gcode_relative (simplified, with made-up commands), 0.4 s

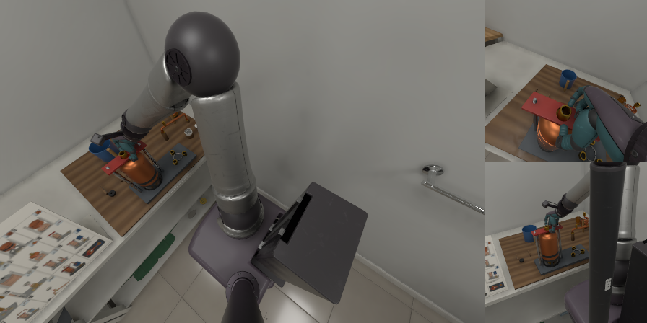R 540 75 1006, 1 35 -94, 100 -1 0, 24, tips 15 21 107, 16 74 108, 6 45 63, -10 43 56, -22 42 50. Base. Camera -18 99 1547, 30 -42 -86, -81 -58 0

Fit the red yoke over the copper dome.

G91 G1 X-0.1 Y0.1 Z-6.4 A0.0 B0.0 C0.0 S9.1
